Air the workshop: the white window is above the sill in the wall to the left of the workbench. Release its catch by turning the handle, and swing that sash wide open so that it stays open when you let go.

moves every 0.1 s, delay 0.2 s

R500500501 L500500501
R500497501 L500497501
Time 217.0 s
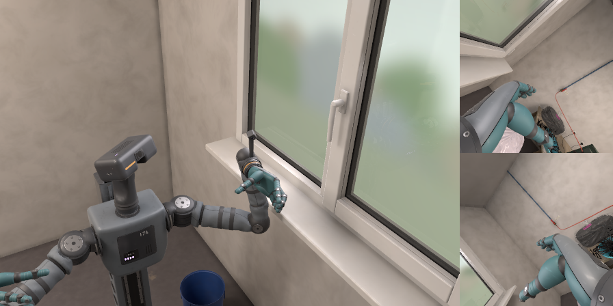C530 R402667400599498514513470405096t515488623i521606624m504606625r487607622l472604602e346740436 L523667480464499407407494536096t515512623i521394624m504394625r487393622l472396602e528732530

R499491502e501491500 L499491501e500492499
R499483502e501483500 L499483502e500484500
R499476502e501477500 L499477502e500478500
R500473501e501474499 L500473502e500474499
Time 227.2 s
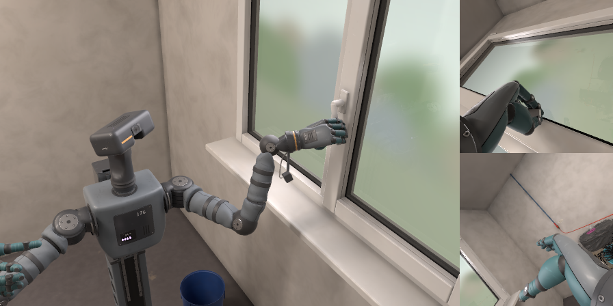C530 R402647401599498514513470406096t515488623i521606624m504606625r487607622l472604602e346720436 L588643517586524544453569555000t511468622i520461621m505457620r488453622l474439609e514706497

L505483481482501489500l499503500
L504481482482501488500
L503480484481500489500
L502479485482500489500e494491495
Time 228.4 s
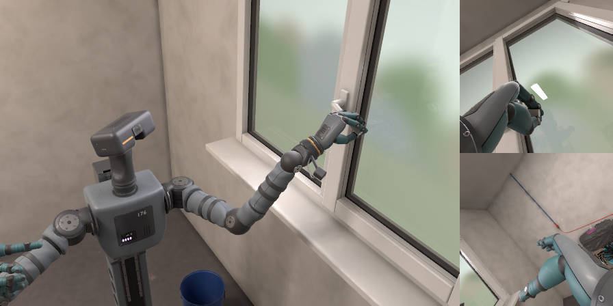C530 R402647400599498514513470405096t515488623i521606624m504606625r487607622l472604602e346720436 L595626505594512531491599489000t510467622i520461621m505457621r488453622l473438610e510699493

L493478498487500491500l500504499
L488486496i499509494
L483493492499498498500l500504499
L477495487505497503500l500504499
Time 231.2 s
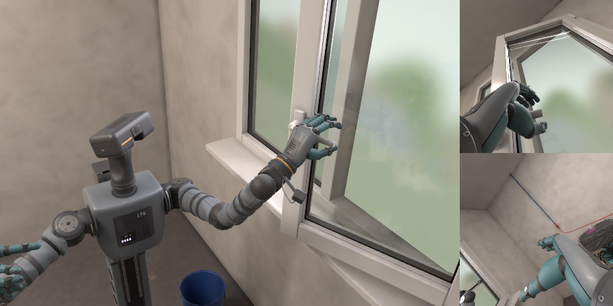C530 R401647400599498515513470405096t515488623i521606624m504606625r487607622l472604602e346720436 L568618476586510549496599487042t515482624i521425625m504425625r487424622l472422609e498688486

L494501496
L487500489
L479498485500503500500
L472497485500505500500
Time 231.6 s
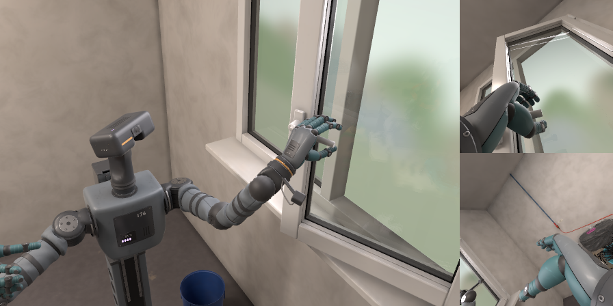C530 R402647400599498515513470405096t515488623i521606624m504606625r487607622l472604602e346720436 L566618474586510550496599487042t515481624i521425625m504425625r487424622l472422609e498688486

L464494492501509499500
L457489503501512499500e491521490
L455486516501513499500e498516495
L456484527501514498500e503509499
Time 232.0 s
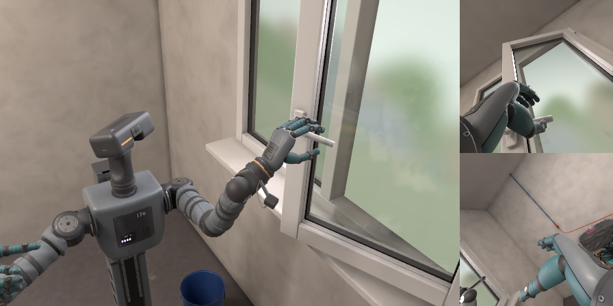C530 R401647400599498514513470405096t515488623i521606624m504606625r487607622l472604602e346720436 L552616468591509540495599488042t515481624i521425625m504425625r488424622l472422609e492691481

L462483537501514498500e507502503
L469482543501514498500e513492509
L476482547501514498500e518483515
L483483551501514498500e521478520
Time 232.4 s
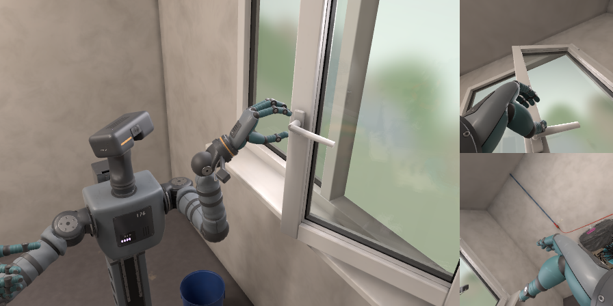C530 R401647400599498515513470405096t515488623i521606624m504606625r487607622l472604602e346720436 L534609479598506520496599491042t515481624i521425625m504425625r488424622l472422609e492695480

L493483553501514498500e524473527
L502483554502515499500e519472528
L511485554502515499500e513475525
L518486551501515498500e511478525
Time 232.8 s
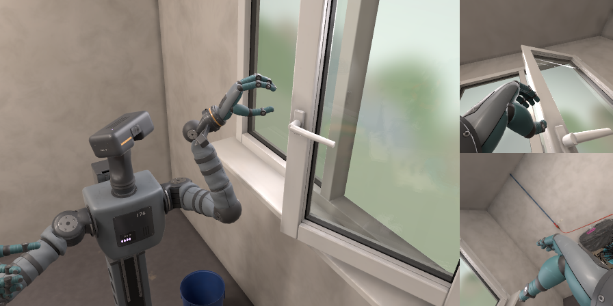C530 R401647400599498515513470405096t515488623i521606624m504606625r487607622l472604602e346720436 L528601500600503499497600494042t515481624i521425625m504425625r488424622l472422609e502686489

L525489548501514498500
L532491545501514498500
L538493537500514498500
L541495529500513498500
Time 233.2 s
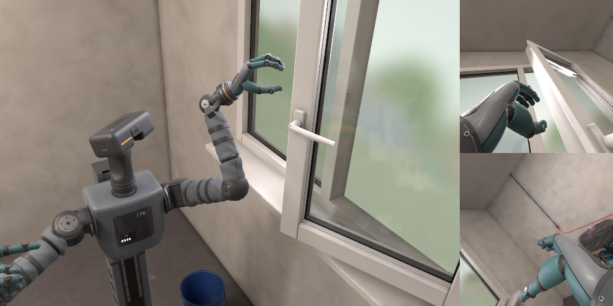C530 R401647400599498515513470405096t515488623i521606624m504606625r487607622l472604602e346720436 L537595521597501477498600497042t515481624i521425625m504425625r488424622l472422609e507674502

L541497516501511498500
L539499503500510498500
L534500493500509499500
L528500487501508499500
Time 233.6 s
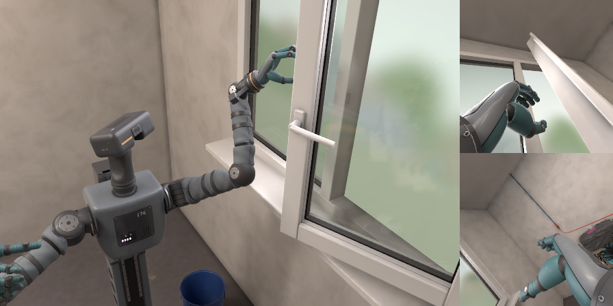C530 R402647400599498515513470405096t515488623i521606624m504606625r487607622l472604602e346720436 L555593530591499459500600498042t515481624i521425625m504425625r488424622l472422609e512671514

L519500484500506499500
L511500482500505499500
L502499480
L494499480500501500500
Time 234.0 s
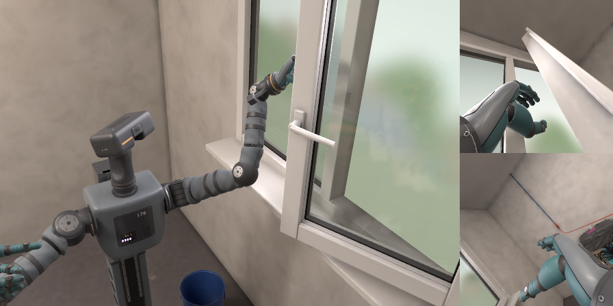C530 R402647400599498515513470405096t515488623i521606624m504606625r487607622l472604602e346720436 L566594523586498449501600499042t515481624i521425625m504425625r488424622l472422609e514672517

L488500481
L485500483500501500500
L481500481500502500500e492503482
L475500475500503500500i501500500e489504478
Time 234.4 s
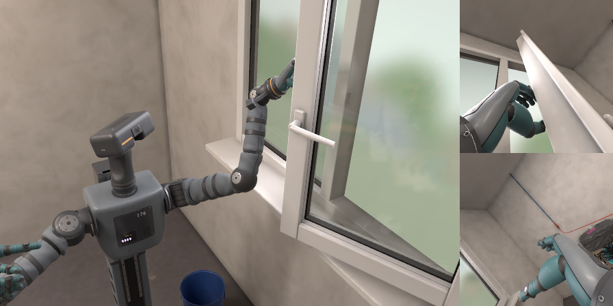C530 R402647400599498514513470405096t515488623i521606624m504606625r487607622l472604602e346720436 L564594514585498447502600499042t515481624i520425625m504425625r488424622l472422609e513674512

L470501469501503499500e488507477
L468501465501503499500
L467502461501504500500i501501500
L468504460500504500500e489513478
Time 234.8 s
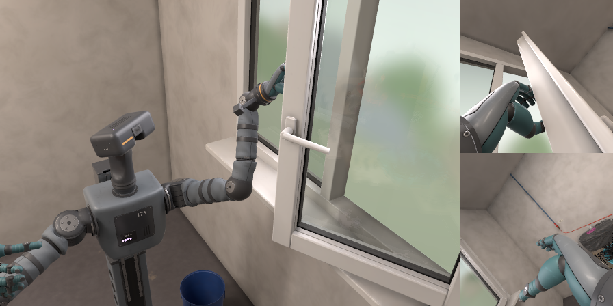C530 R402647400599498514513470405096t515488623i521606624m504606625r487607622l472604602e346720436 L553594503582498443502600498042t515481624i520424625m504425625r488424622l472422609e509676504

L470505458500504500500i501502500e497518485
L473506457500504500500i501502500e500519489
L475508455500505500500e502519492
L477509454500505500500e504519495
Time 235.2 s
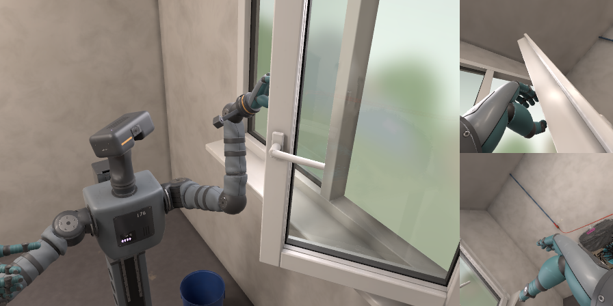C530 R401647400599498514513470405096t515488623i521606624m504606625r487607622l472604602e346720436 L540596484579498439501600498042t515481624i521424625m504425625r488424622l472422609e505682495

L480509453501505500500e503516496
L483510453501505500500e499514494
L485511453500504500500e499513495
L486512452500504500500e499511496
